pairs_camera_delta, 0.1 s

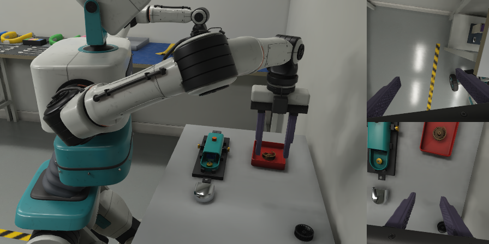R 226 73 848, 0 90 43, 98 9 -18, 57. L 64 -174 1388, -1 91 42, 7 42 -90, 128. Base. Camera 1373, 1 -90 -43

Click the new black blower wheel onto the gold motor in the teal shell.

R: position x=-14 y=+22 z=-46 rotation rx=-0.2 ry=-0.2 rz=+0.3 | L: position x=+0 y=+0 z=+0 rotation rx=+0.1 ry=+0.0 rz=+0.0 | base forward=+0 left=+0 turn_left=+0.0
